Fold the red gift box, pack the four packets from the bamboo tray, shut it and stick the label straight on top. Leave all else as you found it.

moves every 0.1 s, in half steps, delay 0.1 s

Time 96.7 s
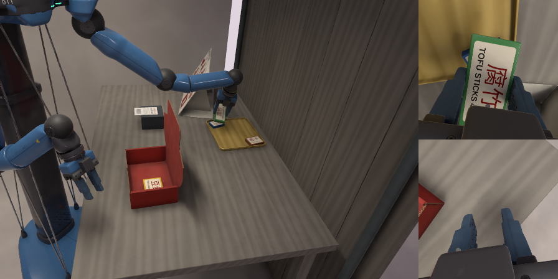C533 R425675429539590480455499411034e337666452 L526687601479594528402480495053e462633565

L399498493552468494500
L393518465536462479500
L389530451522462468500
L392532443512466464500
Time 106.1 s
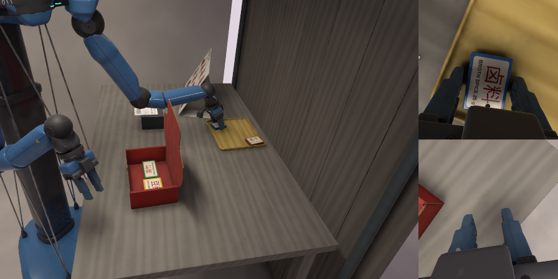C533 R425675428539590480455499411034e337666452 L528708601532593520552500415061e435655562

L500498500500500500497
L500500500500500500497
L500500500500500500497
L500500500500500500497
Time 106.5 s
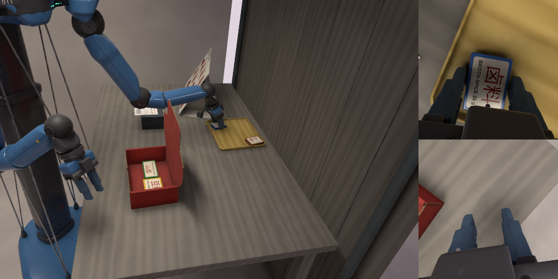C533 R425675428539590480455499411034e337666452 L528707601532593520552500415055e435655562

L500498500500500500497
L500498500500500500497
L500500500500500500497
hold
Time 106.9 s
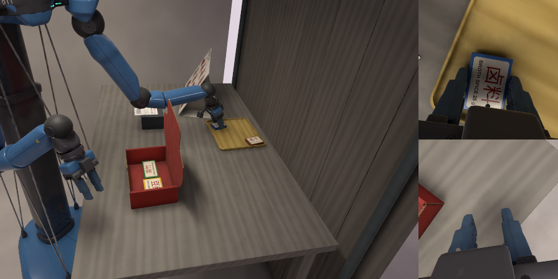C533 R425675428539590480455499411034e337666452 L529707601532593520552500415050e435655562

L499500501500500500497
hold
L500500500500500500497
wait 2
L496462504513506509500
L485428510530512520500
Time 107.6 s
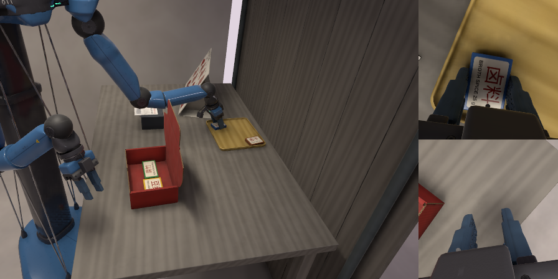C533 R425675428539590480455499411034e337666452 L528707601532593520552500415049e435655562

L460426523543516527500
L430442533552516535500
L418446530556516539500
L414444518558516541500
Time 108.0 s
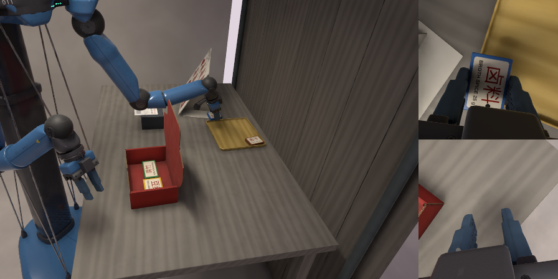C533 R425675428539590480455499411034e337666452 L522695605520589540542529414049e434656558

L402440499554512542500
L389438481547508538500
L384452463532506530500
L384470449515504519500
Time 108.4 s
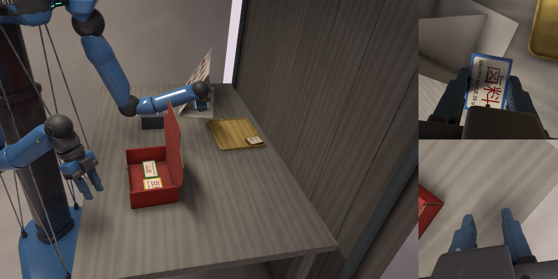C533 R425675428538590480455499411034e337666452 L499681606501567574515573433049e422662551

L389492437496506510500
L397512426480510503500
L408524411465516500500
L419528397455522499500
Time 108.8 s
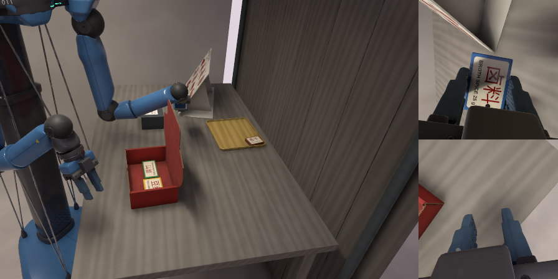C533 R425675428539590480455499411034e337666452 L478678595499566575506575434049e401666547

L432526385449528496500
L442522375445534498500
L452514367443540499500
L460504364445544500500
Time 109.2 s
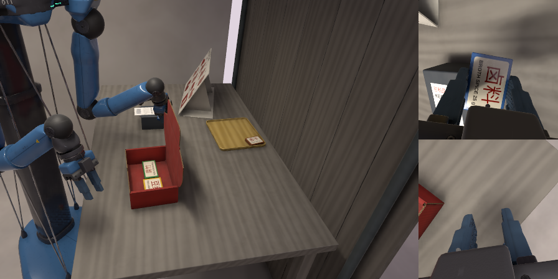C533 R425675428539590480455499411034e337666452 L462683572512587548493549413049e380665547

L466496361446550502500
L470492360451556503500
L477490364458562501500
L483492369462566500500
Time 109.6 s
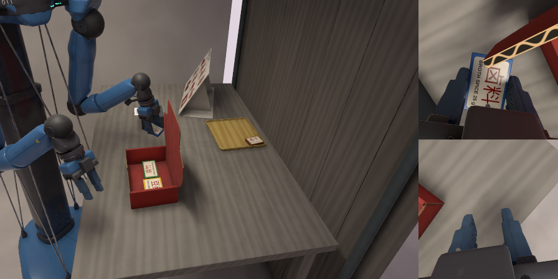C533 R425675428539590480455499411034e337666452 L452684539520598500456510411049e371663550

L494496377470570497500
L507502384479572494500
L519510392485570489500
L528514406492564485500
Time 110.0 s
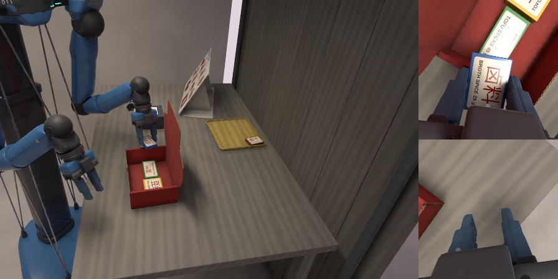C533 R425675428539590480455499411034e337666452 L451683516516595473421496439049e376664553

L519508441497540489500
hold
hold
hold
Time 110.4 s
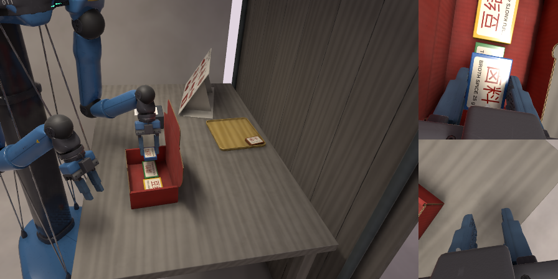C533 R425675428539590480455499411034e337666452 L455685499511593464404500472049e384666551

L500500500
L501508499
L501544499
L500580500
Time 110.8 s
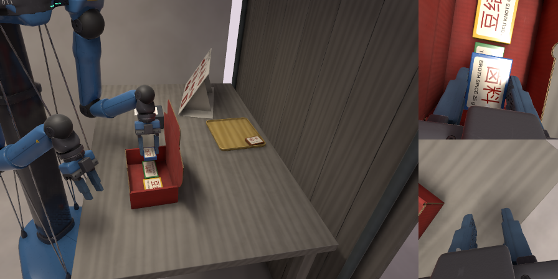C533 R425675428539590480455499411034e337666452 L455685500511593464404500471049e383666552

L499580501
L499556501500500500513
L499528501
L500508500
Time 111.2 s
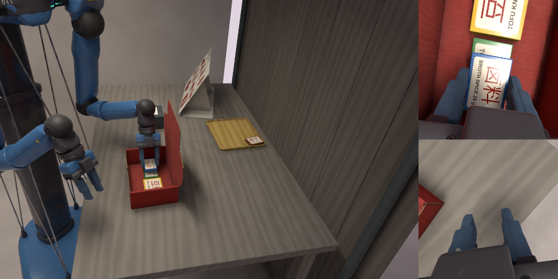C533 R425675428539590480455499411034e337666452 L455701500511593464404500472049e378665554

hold
hold
hold
hold
L500446500
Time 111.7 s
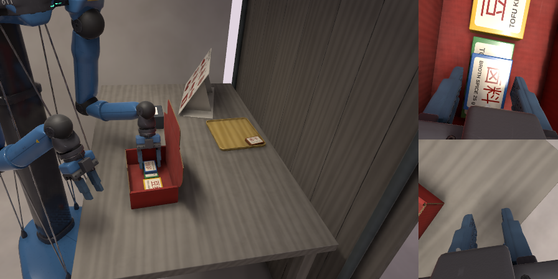C533 R425675428539590480455499411034e337666452 L455702500511593464404500472062e378665554

L496400507501494501518
L483414533507470507500
L471452563512446511500
L472480591517434511500
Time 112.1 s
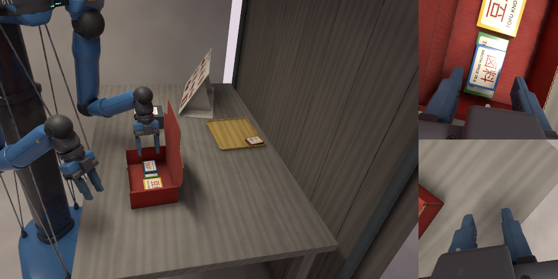C533 R425675428539590480455499411034e337666452 L453688503512594467407499462062e380665553

L480494610524430506500
L494502626533436500500
L509506637540444499500
L523508639542458499500
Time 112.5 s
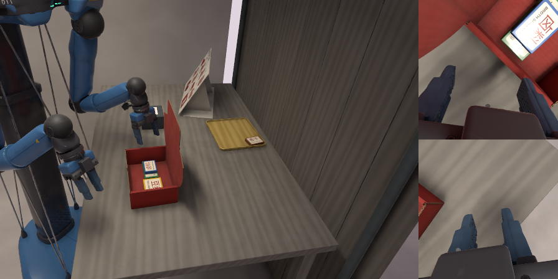C533 R425675429539590480455499411034e337666452 L450685525519598491436506423080e371663555

L534510639544474500500
L545512633537486504500
L558510623524492506500
L574508608503492500500
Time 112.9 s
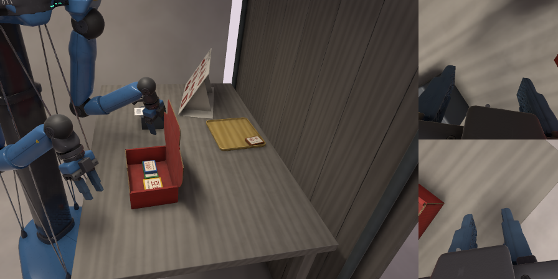C533 R425675428539590480455500411034e337666452 L458688558517595525454530416080e374664549

L588500590483490489500
L593480565462486473500
L592460539451482462500
L586446520451480459500
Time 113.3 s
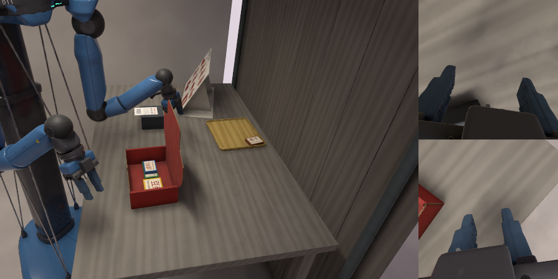C533 R425675428539590480455499411034e337666452 L477686574527596509466518408080e392666546

L582446509458480463500
L599474505475484477500
L620504506491488492500
L629520503499488499500
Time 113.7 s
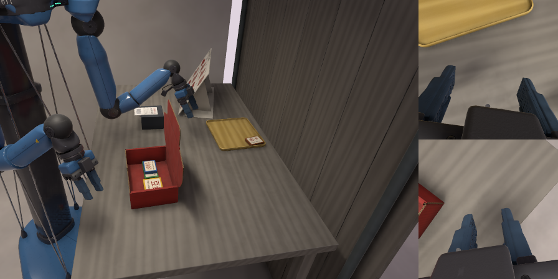C533 R424674428539590480455500411034e337666452 L498678577547588490480499402080e405666552

L629528500500488500500
L626534497500488500500
L624536496501486499500
L623538494501486499500
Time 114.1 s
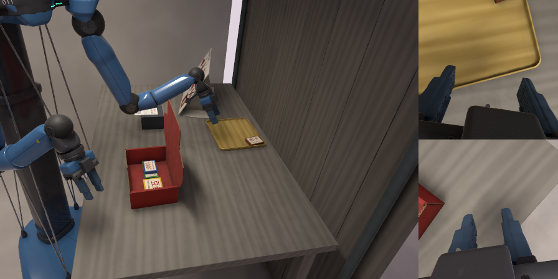C533 R425675428539590480455499411034e337666452 L526685576547588493489498401080e424661557

L623540494501486499500
L624538493503486497500
L616532493504486496500
L569518496504492496500
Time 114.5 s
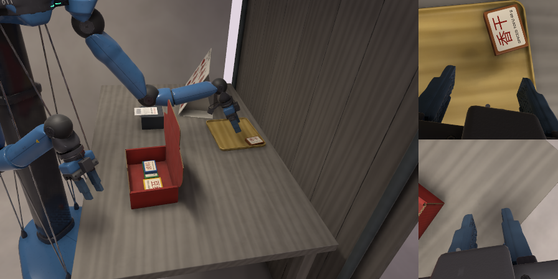C533 R425675428539590480455499411034e337666452 L553693575549587499500499400080e444650558

L521504498
hold
hold
hold
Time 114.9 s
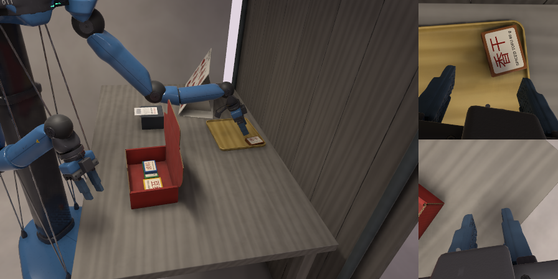C533 R425675428539590480455499411034e337666452 L559694575550587501503500400080e451645558

hold
L536520523501490490500
L569538546502478480500
L561540543502480480500
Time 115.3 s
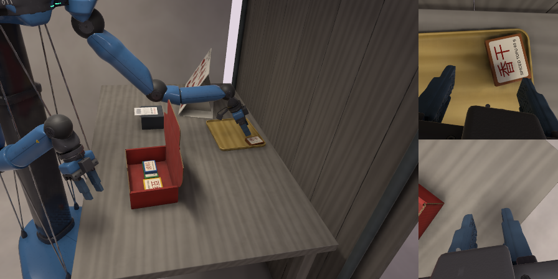C533 R425675428539590480455499411034e337666452 L562696576553585503505500400080e453644559

L530534523
L499526513
L476510516
L461506521500498500500
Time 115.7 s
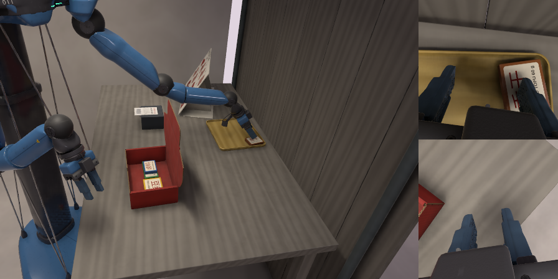C533 R425675428539590480455499411034e337666452 L570703583560580508514500401080e459637561

L458504524
L460504525
L461506524
L469496507500494506500
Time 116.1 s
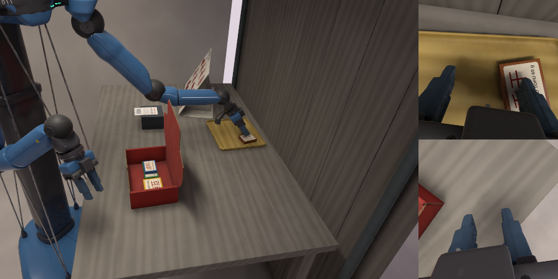C533 R425675428539590480455499411034e337666452 L561703588560579509515499401080e450645562

L481480479499482510500
L494472451496470516500
L496482428494458521500
L496490436495464520500
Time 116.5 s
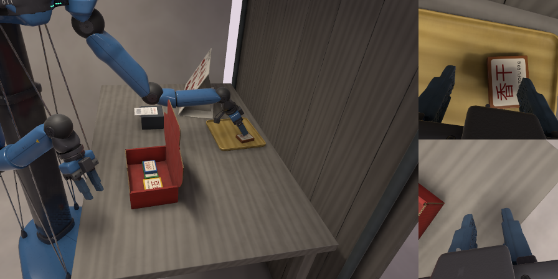C533 R425675429539590480455499411034e337666452 L558700582551585516531499405080e448647558

L496498469499482510500
hold
hold
hold
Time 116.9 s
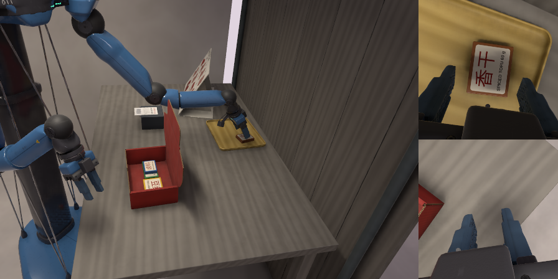C533 R425675428539590480455499411034e337666452 L557699575543588521543500410080e453645553

hold
L513516501499496501500
L523534505499492501500
L523536508
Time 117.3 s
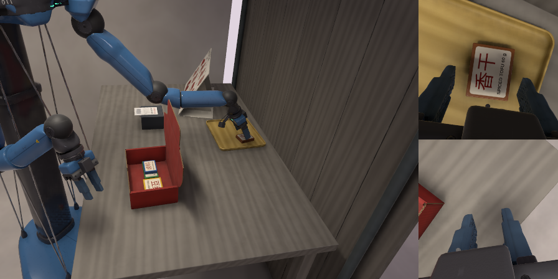C533 R425675428539590480455499411034e337666452 L559702576542588521545500411080e454643554

L516530507
L507516504
hold
hold
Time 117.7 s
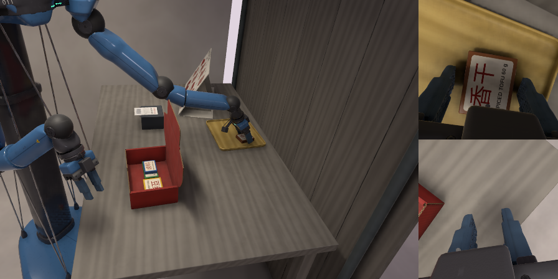C533 R425675428539590480455499411034e337666452 L562707577541588522546500411080e460638554

L500498500500500500497
hold
hold
L500500500500500500497
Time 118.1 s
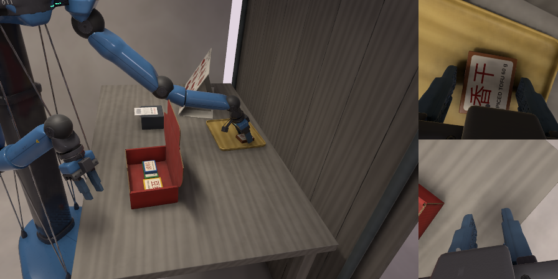C533 R425675428539590480455499411034e337666452 L562707577541588522546500411076e460637554

hold
L500500500500500500497
hold
L500500500500500500497
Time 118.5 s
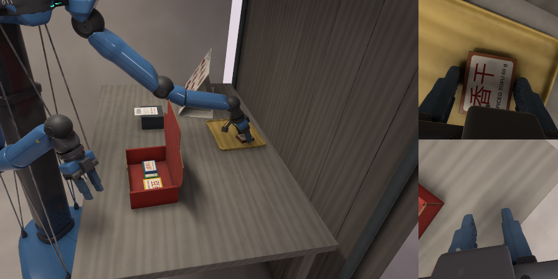C533 R425675428539590480455499411034e337666452 L562707577541588522546500411070e460637555

hold
L500498500500500500497
hold
L500498500500500500497
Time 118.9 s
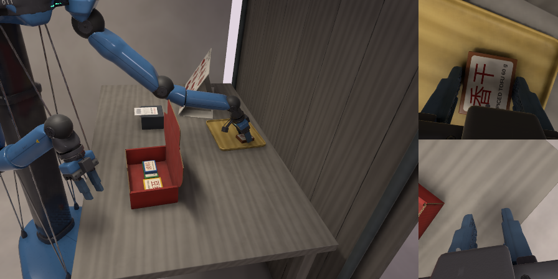C533 R425675428539590480455499411034e337666452 L562707577541588522546500411064e460637554

hold
L499500499500500500497
hold
L499500501500500500497
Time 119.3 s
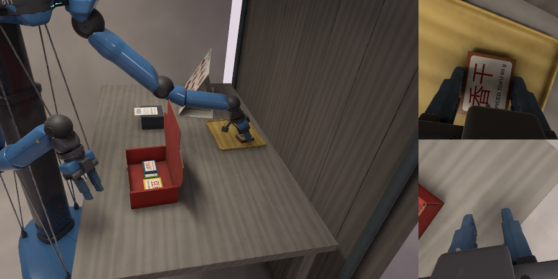C533 R425675428539590480455499411034e337666452 L562707577541588522546500411059e460637554

hold
L500500500500500500497
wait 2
L491464497502502507497
L485430489502506516500
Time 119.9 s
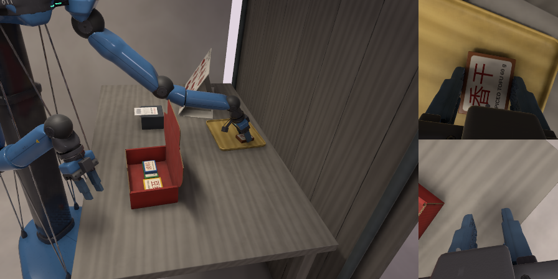C533 R425675428539590480455499411034e337666452 L562707577541588522546500411059e460637554

L493420455504510523500
L503426418507512528500
L506428396507516531500
L501430391507520531500
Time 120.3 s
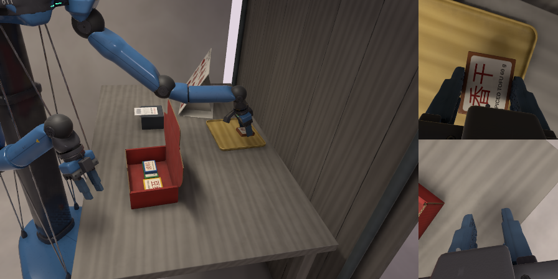C533 R425675429539590480455499411034e337666452 L560694570531593522541508409058e464634550

L496428393508522527500
L494428393509522522500
L491430393508522518500
L488432393506524514500
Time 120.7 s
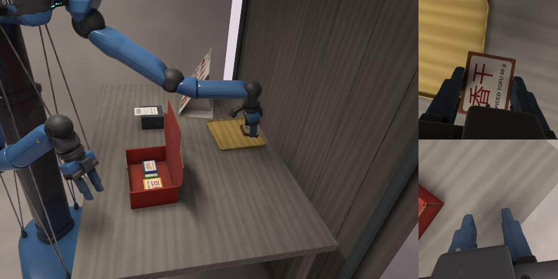C533 R425675428539590480455499411034e337666452 L560677544513596525522522405058e473620538

L484434392503524511500
L482436390503524508500
L481438389503526506500
L478442389502528504500
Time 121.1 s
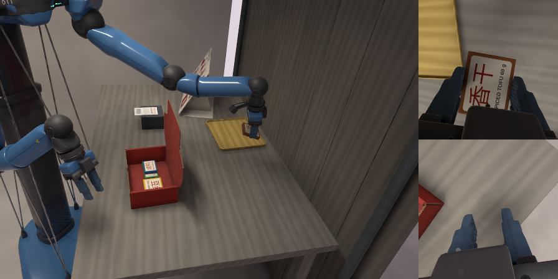C533 R425675428539590480455499411034e337666452 L557663520509596527502527404058e474613525

L472446389500528503500
L467450389499528501500
L462452388499530499500
L457454388497532497500
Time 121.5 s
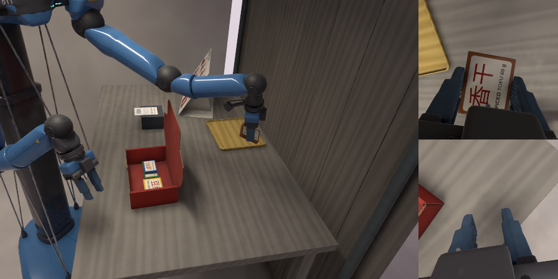C533 R425675428539590480455499411034e337666452 L551651495513596525481527406058e471610512

L451460388496534496500
L444466390494534495500
L437470392491536495500
L431474395490538493500
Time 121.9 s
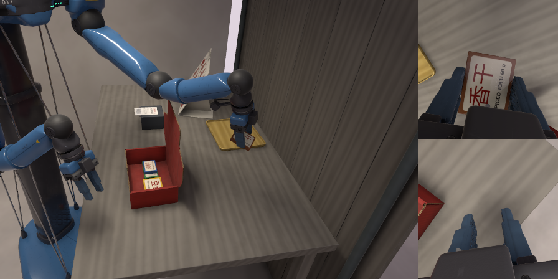C533 R425675428539590480455499411034e337666452 L540642471522596518458526413058e464612501

L423480401490540490500
L415486407488542489500
L404494415485544489500
L397502426484546488500
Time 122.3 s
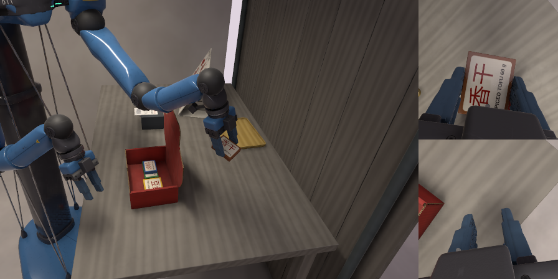C533 R425675428539590480455499411034e337666452 L523637448532595502435523427058e453621494

L391516444484548488500
L386528464483548489500
L387544492481546491500
L393556518483542492500
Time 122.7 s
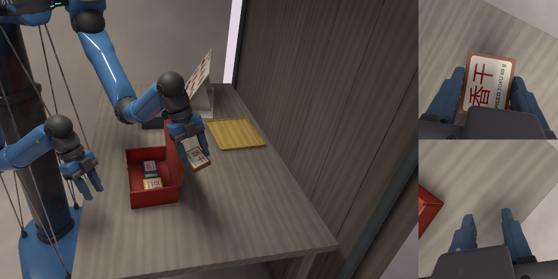C533 R425675428539590480455499411034e337666452 L499640436537590478415522452058e437638496

L408568543486534498500
L423576562487526502500
L437582573492516506500
L447586580495510511500
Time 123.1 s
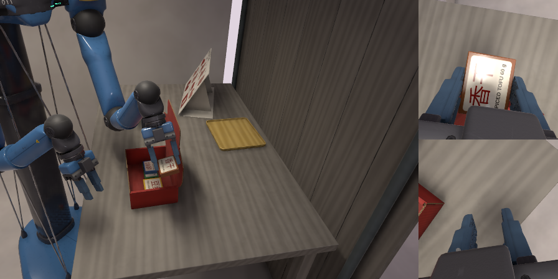C533 R425675428539590480455500411034e337666452 L478654444531585458406521474058e421656515

L455588584496502516500
L459588585496498519500
L462588585499494521500
L466582578501490523500
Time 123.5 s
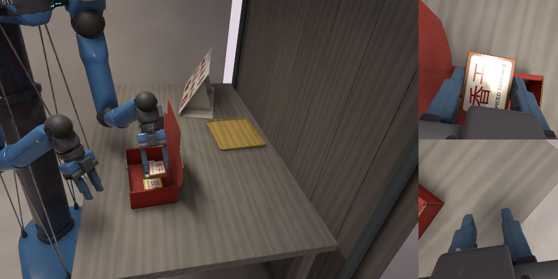C533 R425675428539590480455499411034e337666452 L469671459522586454404512476058e406665535

L479550546500492514500
L493516516
hold
hold
